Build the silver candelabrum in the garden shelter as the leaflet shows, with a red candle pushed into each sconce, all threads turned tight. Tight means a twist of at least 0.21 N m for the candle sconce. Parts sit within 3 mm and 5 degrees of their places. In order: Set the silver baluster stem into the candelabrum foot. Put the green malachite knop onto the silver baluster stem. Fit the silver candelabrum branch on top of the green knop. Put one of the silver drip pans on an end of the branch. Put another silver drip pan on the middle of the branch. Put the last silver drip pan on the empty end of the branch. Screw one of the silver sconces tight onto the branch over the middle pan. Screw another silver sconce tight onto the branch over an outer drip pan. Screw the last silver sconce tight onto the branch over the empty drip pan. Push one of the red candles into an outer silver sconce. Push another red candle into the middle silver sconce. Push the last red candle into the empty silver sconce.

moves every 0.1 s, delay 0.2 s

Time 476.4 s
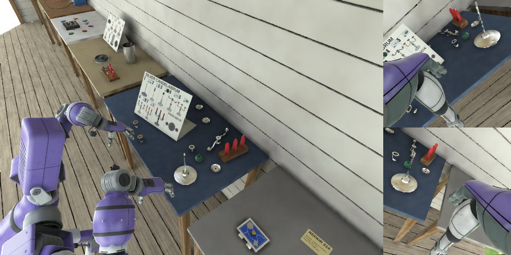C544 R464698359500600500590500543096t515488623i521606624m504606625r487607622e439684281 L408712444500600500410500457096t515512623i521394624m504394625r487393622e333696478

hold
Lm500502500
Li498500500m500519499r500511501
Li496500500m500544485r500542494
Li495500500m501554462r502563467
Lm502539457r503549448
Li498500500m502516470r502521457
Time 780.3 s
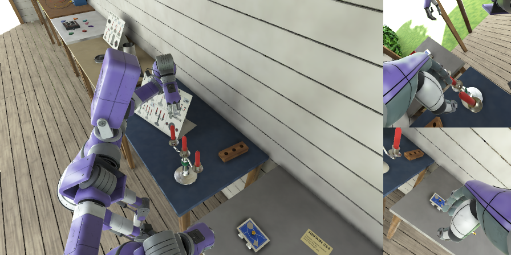C544 R502675306500600500577500564035t514522624i524572625m506572625r490540566e426668279 L475665449500600500463501593035t515478624i524429625m506428625r490460566e454675516

L498502525e470497514
L499504513501499500500e484500507
Le496501502
hold
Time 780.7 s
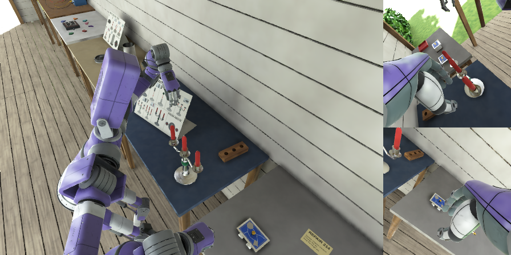C544 R502675307500600500577500564035t514522624i524572625m506572625r490540566e426669279 L474662462500600500452501588035t515478624i524429625m506428625r490460566e439669525

hold
hold
hold
hold
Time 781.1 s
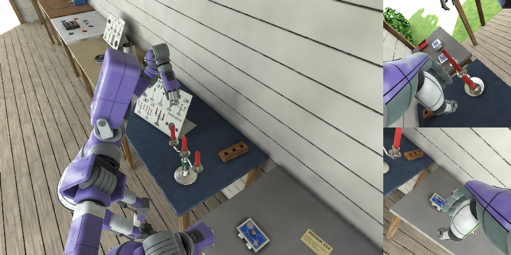C544 R502675306500600499577500564035t514522624i524572625m506572625r490540566e426668279 L474662462501600500452500588035t515478624i524429625m506428625r490460566e438669525

hold
hold
hold
hold
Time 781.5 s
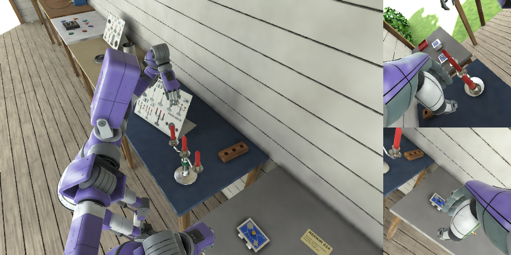C544 R502675306500600499577500564035t514522624i524572625m506572625r490540566e426668279 L474662462501600500452500588035t515478624i524429625m506428625r490460566e438669525

hold
hold
hold
hold
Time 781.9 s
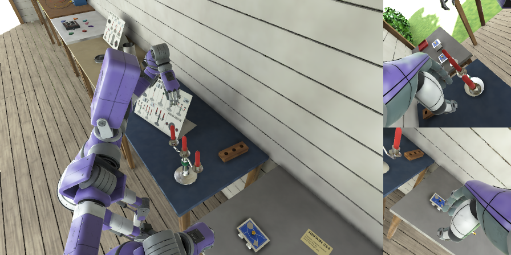C544 R502675306500600499577500564035t514522624i524572625m506572625r490540566e426668279 L474662462501600500452500588035t515478624i524429625m506428625r490460566e438669525

done
